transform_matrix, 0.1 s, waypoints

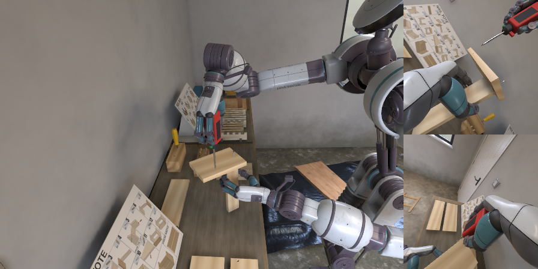R 617 253 1282, -2 0 -100, 41 91 -1, 36, tips 21 29 153, 30 84 154, 5 85 154. L 569 140 1034, 56 -83 9, -83 -56 -5, 48, tips 22 -23 153, 30 -92 154, 7 -92 155. Base. Camera 531 980 1704, 15 -86 -49, -99 -12 -9
right matrix: -0.912 0.409 -0.020 0.617 0.410 0.912 -0.003 0.253 0.017 -0.011 -1.000 1.282; gripper: 0.036; thumb: 0.021 0.029 0.153; index: 0.030 0.084 0.154; middle: 0.005 0.085 0.154
left matrix: -0.090 -0.825 0.557 0.569 0.047 -0.563 -0.825 0.140 0.995 -0.048 0.089 1.034; gripper: 0.048; thumb: 0.022 -0.023 0.153; index: 0.030 -0.092 0.154; middle: 0.007 -0.092 0.155
base: 0.000 0.000 0.000

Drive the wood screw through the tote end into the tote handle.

right matrix: -0.911 0.412 -0.014 0.592 0.412 0.911 -0.008 0.203 0.009 -0.013 -1.000 1.287; gripper: 0.021; thumb: 0.024 0.067 0.141; index: 0.030 0.056 0.144; middle: 0.006 0.070 0.148
left matrix: -0.094 -0.824 0.558 0.570 0.038 -0.563 -0.825 0.139 0.995 -0.056 0.084 1.030; gripper: 0.033; thumb: 0.019 -0.064 0.141; index: 0.030 -0.064 0.147; middle: 0.007 -0.080 0.151
base: -0.001 0.000 0.000
